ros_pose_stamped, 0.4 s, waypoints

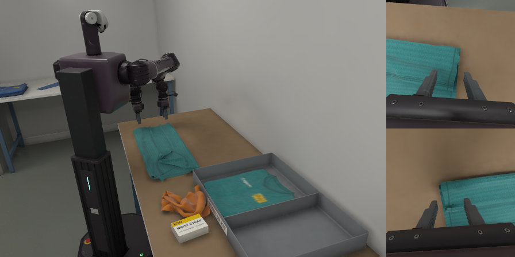R 555 -107 874, -7 -6 -100, -79 -61 9, 50. L 442 35 874, -7 -5 -100, 79 61 -8, 51. Base. Camera -1225 -989 1645, 85 33 -40, 34 -94 -5
right_pose: {position: {x: 0.5551, y: -0.1074, z: 0.8737}, orientation: {x: 0.897, y: -0.440, z: -0.019, w: 0.041}}
right_gripper: {position: 0.0497}
left_pose: {position: {x: 0.4415, y: 0.0354, z: 0.8741}, orientation: {x: -0.441, y: -0.897, z: 0.037, w: 0.020}}
left_gripper: {position: 0.0508}
base: {forward: 0.0000, left: 0.0000, turn_left: 0.000}

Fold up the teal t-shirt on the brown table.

right_pose: {position: {x: 0.5564, y: -0.1023, z: 0.8202}, orientation: {x: 0.897, y: -0.440, z: -0.021, w: 0.037}}
left_pose: {position: {x: 0.4361, y: 0.0389, z: 0.8207}, orientation: {x: -0.441, y: -0.896, z: 0.042, w: 0.020}}
base: {forward: 0.0001, left: 0.0000, turn_left: 0.000}
